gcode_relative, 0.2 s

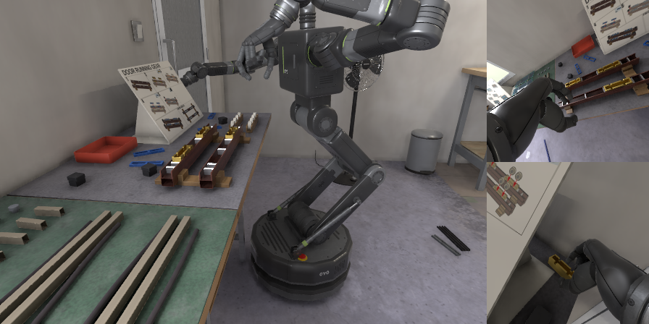R 571 -350 915, 32 32 -89, 95 -15 29, 21, tips 15 22 124, 15 72 126, 6 43 75, -10 40 66, -21 39 60. L 350 400 1106, 0 -1 -100, -98 18 0, 33, tips 15 -23 124, 24 -71 125, 6 -71 125, -10 -40 66, -22 -39 60. Base. Camera 595 1182 1196, -23 -89 -38, -97 26 -3

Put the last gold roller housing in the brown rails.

T1 G91 G1 X8.2 Y-1.0 Z-1.6 A4.8 B2.8 C-5.7 S21.2
T2 G91 G1 X0.0 Y0.0 Z0.0 A0.0 B0.0 C0.0 S33.7
